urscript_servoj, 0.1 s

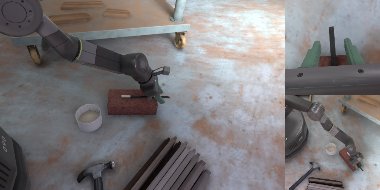R joints 86 111 16 -33 26 -117, 16 -819 72, -20 -52 -83, -86 50 -11, 44. Torso joints 13. Camera -356 -434 627, 55 -41 -73, -55 -84 6
servoj([1.4924, 1.9368, 0.2736, -0.5798, 0.4498, -2.0429])
rq_move(152)
set_torso([0.013])

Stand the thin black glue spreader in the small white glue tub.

servoj([1.4917, 1.9564, 0.2374, -0.5646, 0.4628, -2.0609])
